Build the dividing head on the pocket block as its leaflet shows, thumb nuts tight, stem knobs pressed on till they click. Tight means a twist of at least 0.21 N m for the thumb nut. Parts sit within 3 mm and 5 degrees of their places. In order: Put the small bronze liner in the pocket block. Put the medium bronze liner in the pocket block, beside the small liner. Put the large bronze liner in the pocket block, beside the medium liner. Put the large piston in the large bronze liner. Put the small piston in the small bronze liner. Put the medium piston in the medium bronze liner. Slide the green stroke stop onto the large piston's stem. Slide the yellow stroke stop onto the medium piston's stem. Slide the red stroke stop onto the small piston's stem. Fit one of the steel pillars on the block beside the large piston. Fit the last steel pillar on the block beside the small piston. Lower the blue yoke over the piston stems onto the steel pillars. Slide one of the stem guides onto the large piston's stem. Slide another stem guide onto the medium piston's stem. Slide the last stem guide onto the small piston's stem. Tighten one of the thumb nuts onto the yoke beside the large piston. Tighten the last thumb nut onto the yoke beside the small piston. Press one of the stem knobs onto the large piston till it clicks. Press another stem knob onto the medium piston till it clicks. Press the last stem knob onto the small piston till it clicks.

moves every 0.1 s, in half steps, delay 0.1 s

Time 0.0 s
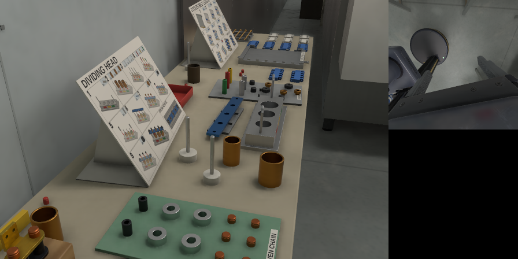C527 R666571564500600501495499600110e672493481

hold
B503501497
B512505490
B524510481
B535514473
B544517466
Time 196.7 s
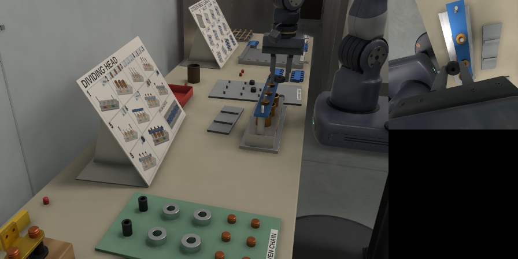C527 R556596517499600501402499518030e623491542

R467498442500464500500
R467498442500464500500
R467500445497464501500
R468500447497466501500
R472500452499470502500
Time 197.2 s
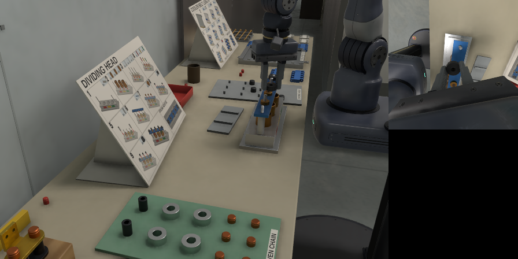C527 R547596500499600501401499483030e611493535

R482506469499480502500
R493512486500490500500
R498508496
R500502500
hold
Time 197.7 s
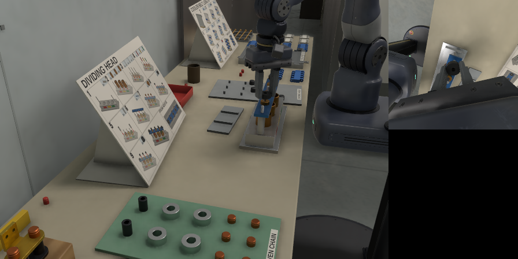C527 R542598493499600501406499467030e605495530

hold
R499514509
R498528513
R498528511
R500522507
R499518504
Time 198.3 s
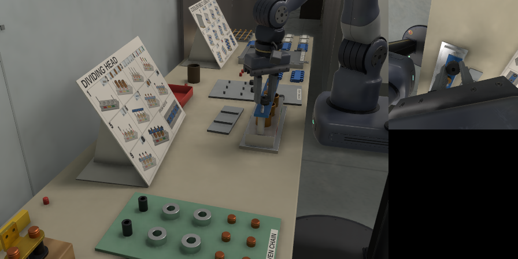C527 R542603494499600500405499467030e602495529

R501518503
R502518501
R502516501
R502508501
hold
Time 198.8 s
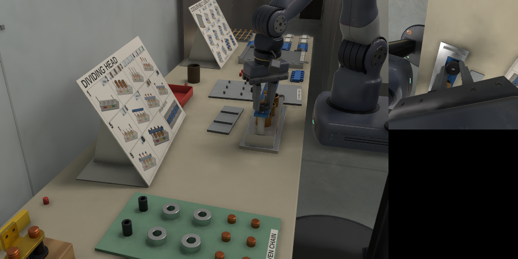C527 R541608494499600501406499467029e600496527

hold
R502502501497542501500
R502502501497586501500
R502502501499602502500
R502502501500604500500
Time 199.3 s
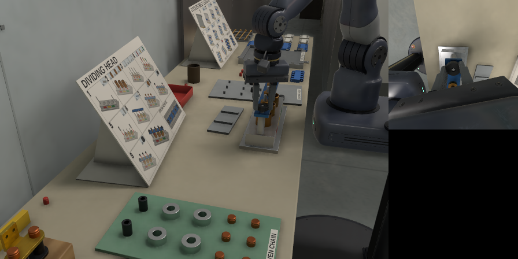C527 R541608494499600500400499508029e600496528

R502502501500602500500
R502502501499602502500
R502502501499606502500
R502502501500604500500
R502502501500604500500
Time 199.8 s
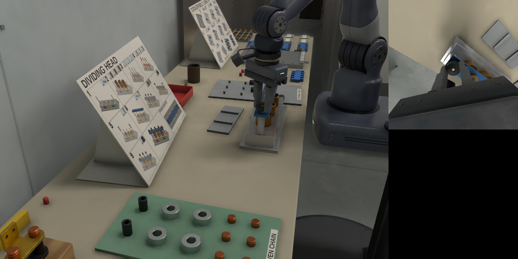C527 R541608494499600500450499587029e600496527

R502502501500604500500
R502502501500602500500
R503502499499602502500
R503502499499602502500
R503502499499604502500
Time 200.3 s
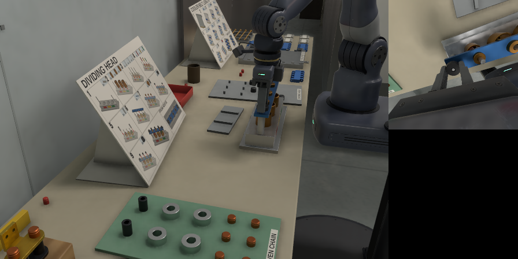C527 R541608495499600500544500590029e600496527

R503502499497604501500
R503502499497602501500
R503502499499604502500
R503502499499604502500
R503500499499604502500
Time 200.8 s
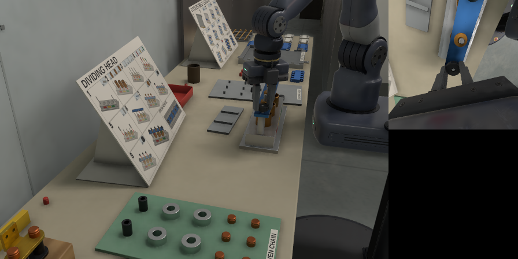C527 R541608495499600500599501514029e600496527

R501500498499604502500
R501500498499602502500
R501500498499596502500
R500500500499560502500
hold
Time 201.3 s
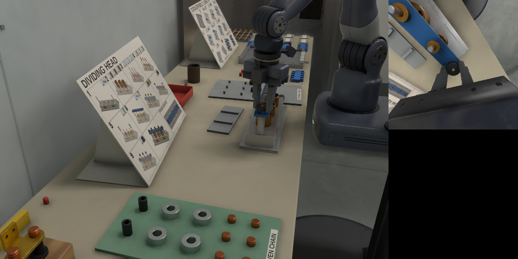C527 R541608495499600500572500431029e599496527

hold
hold
R500500500500502500510
R500500500500502500509
R502500501499500502500
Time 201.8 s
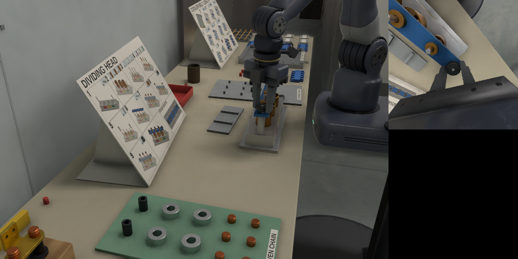C527 R541608494500600500569500427038e599496527

hold
R502498501500474500500
R502500501500432500500
R502500501500404500500
R501498503500392500500
